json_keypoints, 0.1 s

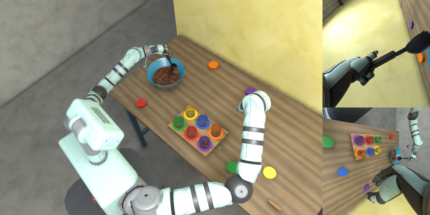R 617 -213 329, 61 -20 -77, -23 88 -42, 26, tips 13 20 104, 17 59 105, 4 59 105. L 679 412 218, 85 16 -50, -43 74 -52, 0, tips 55 -81 67, 19 -34 51, 4 -36 46. Base. Camera 58 -500 1292, 26 49 -83, 76 -63 -13
{"right": {"points": [543.5, -189.3, 420.5, 622.4, -233.6, 338.2, 611.5, -192.8, 318.9], "thumb": [12.6, 20.0, 104.2], "index": [17.3, 58.9, 105.2], "middle": [3.9, 59.1, 104.8]}, "left": {"points": [576.6, 392.9, 277.2, 674.8, 418.9, 212.4, 683.5, 404.2, 222.8], "thumb": [55.0, -80.5, 66.5], "index": [19.0, -34.0, 51.0], "middle": [4.4, -35.5, 46.3]}, "base": [0.0, 0.0, 0.000]}

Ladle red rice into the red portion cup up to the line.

{"right": {"points": [544.5, -189.9, 420.3, 623.2, -233.9, 337.8, 612.4, -193.5, 318.8], "thumb": [12.2, 20.1, 104.6], "middle": [3.9, 58.9, 104.8]}, "left": {"points": [576.8, 368.9, 271.2, 677.4, 373.2, 205.2, 684.1, 359.0, 217.5], "thumb": [54.3, -80.3, 67.4], "index": [19.5, -35.7, 47.7], "middle": [4.4, -39.2, 44.1]}, "base": [0.1, 0.1, 0.000]}
